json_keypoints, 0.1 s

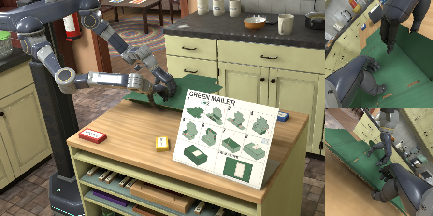R 617 -9 38, 13 23 -96, -6 97 23, 57, tips 15 17 124, 21 102 125, 4 77 125, -12 77 122, -28 90 109. L 571 119 17, 0 0 -100, -100 1 0, 51, tips 14 -14 124, 21 -80 125, 4 -80 125, -12 -81 122, -27 -83 110. Base. Camera 1568 -1402 885, -49 74 -46, 85 51 -9
{"right": {"points": [601.7, -37.1, 153.9, 619.4, -46.9, 29.5, 614.7, 28.4, 47.0], "thumb": [15.4, 16.9, 124.3], "index": [20.8, 101.9, 125.5], "middle": [4.2, 76.8, 125.3], "ring": [-12.0, 77.1, 121.6], "little": [-27.7, 90.2, 108.9]}, "left": {"points": [570.4, 118.6, 137.4, 535.1, 119.3, 17.3, 606.1, 118.5, 17.4], "thumb": [14.2, -14.3, 124.3], "index": [21.3, -79.9, 125.3], "middle": [4.2, -80.5, 125.3], "ring": [-12.4, -81.0, 121.7], "little": [-27.5, -83.3, 109.5]}, "base": [0.0, 0.0, 0.000]}

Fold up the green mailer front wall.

{"right": {"points": [604.4, -33.4, 150.4, 622.6, -42.6, 26.5, 618.0, 29.3, 42.5], "thumb": [15.4, 18.8, 124.3], "index": [20.8, 103.9, 125.3], "middle": [4.2, 71.8, 125.3], "ring": [-12.0, 72.1, 121.6], "little": [-27.6, 90.4, 109.0]}, "left": {"points": [570.4, 117.6, 126.6, 531.1, 118.2, 7.4, 605.0, 117.4, 5.9], "thumb": [16.2, -12.3, 124.3], "index": [21.8, -81.1, 125.6], "middle": [5.0, -81.3, 126.8], "ring": [-12.4, -80.7, 121.6], "little": [-27.4, -83.1, 109.5]}, "base": [0.0, -0.1, 0.000]}
